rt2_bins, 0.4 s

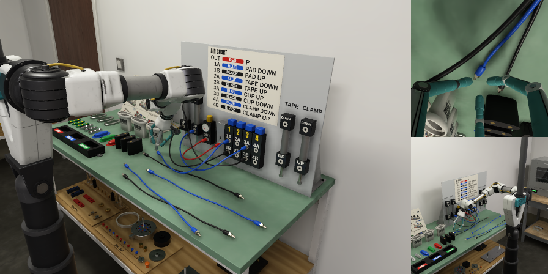R 605 173 54, 9 48 -87, -94 32 8, 30, tips 0 -21 200, 18 11 200, -19 11 200. Base. Camera -223 -933 668, 67 63 -38, 69 -72 1

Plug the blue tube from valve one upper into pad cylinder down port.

0 128 129 108 128 128 128 226 128 131 128 124 125 128 131 126 128 128 128 128
